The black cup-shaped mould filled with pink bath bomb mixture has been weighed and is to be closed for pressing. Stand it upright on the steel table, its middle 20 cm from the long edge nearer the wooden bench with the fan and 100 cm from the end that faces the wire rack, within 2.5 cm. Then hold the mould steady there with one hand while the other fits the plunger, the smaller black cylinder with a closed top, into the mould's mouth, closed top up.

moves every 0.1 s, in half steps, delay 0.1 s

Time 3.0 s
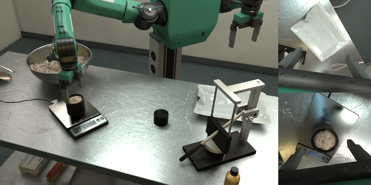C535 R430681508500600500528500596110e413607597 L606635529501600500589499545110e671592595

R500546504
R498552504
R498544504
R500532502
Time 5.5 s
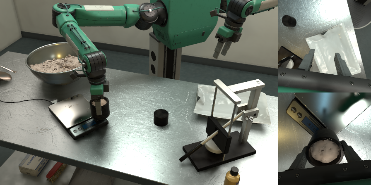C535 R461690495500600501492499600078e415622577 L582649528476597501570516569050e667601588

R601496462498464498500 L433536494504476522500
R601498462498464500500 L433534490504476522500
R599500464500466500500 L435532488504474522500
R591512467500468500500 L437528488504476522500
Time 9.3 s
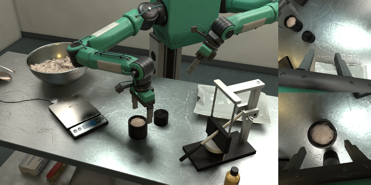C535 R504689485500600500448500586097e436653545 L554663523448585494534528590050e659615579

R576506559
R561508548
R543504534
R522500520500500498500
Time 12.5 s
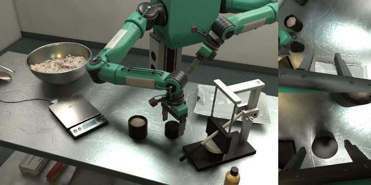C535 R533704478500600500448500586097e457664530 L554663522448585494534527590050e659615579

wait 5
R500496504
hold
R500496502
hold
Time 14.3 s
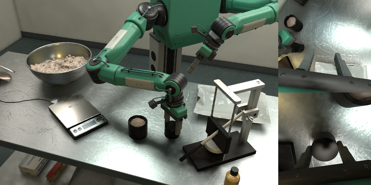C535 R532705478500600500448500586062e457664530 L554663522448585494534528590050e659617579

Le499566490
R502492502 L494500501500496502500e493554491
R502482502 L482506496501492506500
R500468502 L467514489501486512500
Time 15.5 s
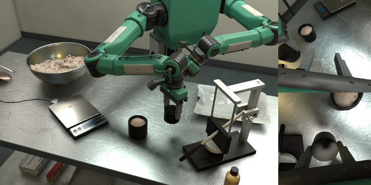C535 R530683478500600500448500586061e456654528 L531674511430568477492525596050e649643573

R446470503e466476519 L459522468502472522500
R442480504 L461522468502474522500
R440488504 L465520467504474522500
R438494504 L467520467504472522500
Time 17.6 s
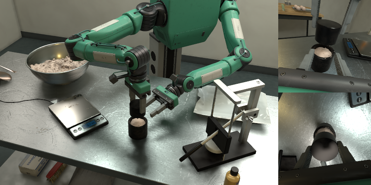C535 R497678480500600500448500586061e435645544 L507690486424520438437500577050e622679577

R502508504 L500498502496500502500
hold
hold
hold
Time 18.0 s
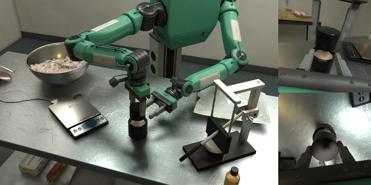C535 R497681480500600500448500586061e434645545 L506691485424515437436500577050e620682579

R500500502 L494504501498506504476
R500502502 L496506496497512506500
R502508502 L501506494497512506500
R502512504 L502506498496508504500
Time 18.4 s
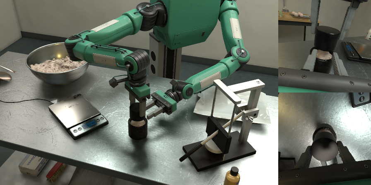C535 R497682480500600500448500586061e434645545 L505692484421512440440500580028e620675576

R502512504 L500504504
R500510504 L501502506500502500500
R500508504 L500504504
R500506502 L500508504
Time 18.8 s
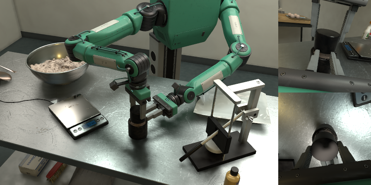C535 R497685480500600500448500586061e434646545 L505693483418509443443499582026e620669574

hold
L502508502
hold
hold
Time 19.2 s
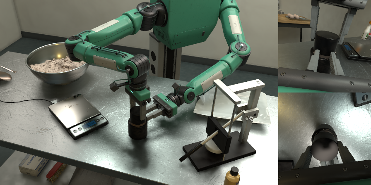C535 R497686480500600500448500586061e434646545 L505693483418509444443500583026e620669574

hold
hold
R500502502
R500506502
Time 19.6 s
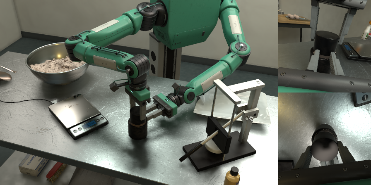C535 R497686480500600500448500586061e434646545 L505693483418508444444500583026e620669574

R500510502
R500512502
R500514502
R500516502
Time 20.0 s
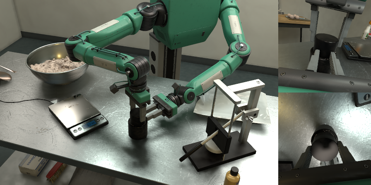C535 R497689480500600500448500586061e434646545 L505693483418508444444500583026e619669574

R502514502
R502512502
R502508502
R502504502
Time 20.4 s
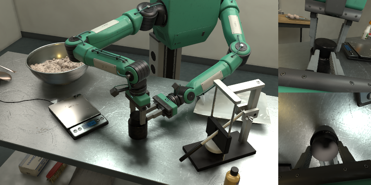C535 R497692480500600500448500586061e434647546 L505693483418508444444500583026e620669574

hold
hold
hold
hold
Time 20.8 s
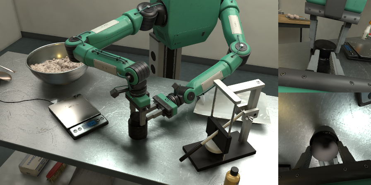C535 R497693480500600500448500586061e434647546 L505693483418508444444500583026e620669574

R500498502500500498518
hold
R500498502500500500500
hold
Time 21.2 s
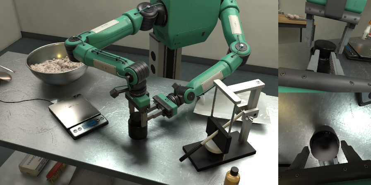C535 R497693480500600500448500586079e433647546 L505693483418508444444500583026e620669574

R500492502
R500472502
R498450502 L502506502
R488426505 L502498502
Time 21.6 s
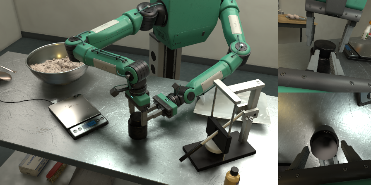C535 R497691480500600500448500586079e434647546 L505693483418508444444500583026e620669574

R475412510e492474505 L506490503
R459410516 L513482511505500493500
R454420519 L522476522507500489500
R462440518 L533470531510500483500
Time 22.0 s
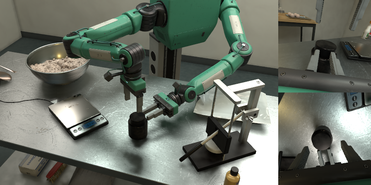C535 R492673481500600500448500586079e431642548 L506692483418512444443500582026e622668573

R475462512 L543466534514500481500
R489482507 L545464534514500479500e551406485
L541468532514500481500e543394488
L531474527511502485500e523412490
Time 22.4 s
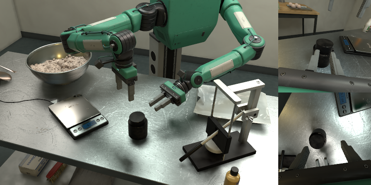C535 R486664484501600500448500586079e429639550 L515685490421528445443500582026e635657571

L520484520507502489500e512440495
Le502466498
hold
hold
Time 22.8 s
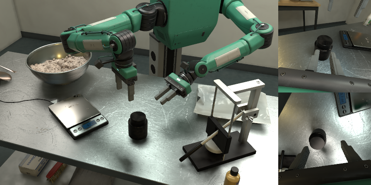C535 R485664484500600500448500586079e429639550 L520681493424538447443500582026e640644570

hold
hold
hold
hold
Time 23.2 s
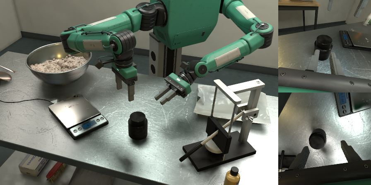C535 R486665484500600500448500586079e429639550 L520681493424538448443500582026e640644570

hold
hold
hold
hold
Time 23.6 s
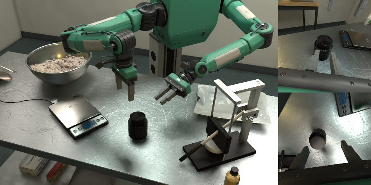C535 R486665484500600500448500586079e429639550 L520681493424538448443500582026e640644570

hold
hold
hold
hold
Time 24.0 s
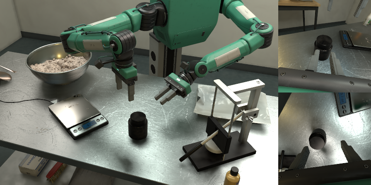C535 R486665484500600500448500586079e429639550 L520681493424538448443500582026e640644570

hold
hold
hold
hold
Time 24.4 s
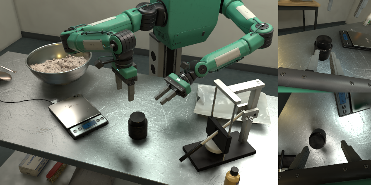C535 R486665484500600500448500586079e429639550 L520681493424538448443500582026e640644570

done
